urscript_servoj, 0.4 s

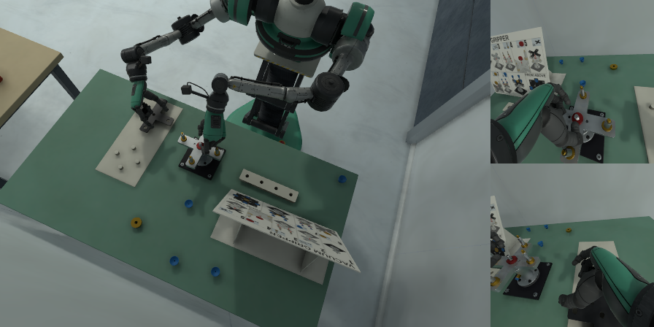R joints 26 46 6 96 77 -71 26, 562 -325 117, 8 70 -71, 99 -14 -3, 46, tips 15 5 124, 15 89 125, 6 44 74, -10 40 66, -21 39 59. L joints 99 0 -87 72 50 -86 115, 601 -128 149, 19 -32 -93, -82 -58 3, 24, tips 16 -20 107, 17 -74 107, 7 -44 74, -9 -40 66, -21 -39 59. Torso joints 233. Base. Camera 951 120 1004, -37 -8 -92, -39 92 8
servoj([0.4539, 0.8052, 0.1115, 1.6689, 1.3423, -1.2430, 0.4588]) # right
rq_move(132) # right
set_thumb([0.015, 0.005, 0.124]) # right
set_index([0.015, 0.089, 0.125]) # right
set_middle([0.006, 0.044, 0.074]) # right
set_ring([-0.010, 0.040, 0.066]) # right
set_little([-0.021, 0.039, 0.059]) # right
servoj([1.7293, -0.0071, -1.5161, 1.2496, 0.8760, -1.4989, 2.0113]) # left
rq_move(191) # left
set_thumb([0.016, -0.020, 0.107]) # left
set_index([0.017, -0.074, 0.107]) # left
set_middle([0.007, -0.044, 0.074]) # left
set_ring([-0.009, -0.040, 0.066]) # left
set_little([-0.021, -0.039, 0.059]) # left
set_torso([0.233])
set_base([0.000, 0.000, 0.0000])

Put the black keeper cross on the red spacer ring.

servoj([0.1874, 0.9032, 0.2758, 1.8862, 1.1115, -1.2266, 0.7314]) # right
rq_move(130) # right
set_thumb([0.015, 0.004, 0.124]) # right
set_index([0.015, 0.090, 0.125]) # right
set_ring([-0.010, 0.041, 0.066]) # right
set_little([-0.021, 0.040, 0.059]) # right
servoj([1.6652, 0.3968, -1.4165, 1.6530, 0.8799, -1.2514, 1.9027]) # left
set_thumb([0.017, -0.019, 0.106]) # left
set_ring([-0.010, -0.040, 0.065]) # left
set_little([-0.021, -0.039, 0.060]) # left
set_base([0.000, 0.000, 0.0001])
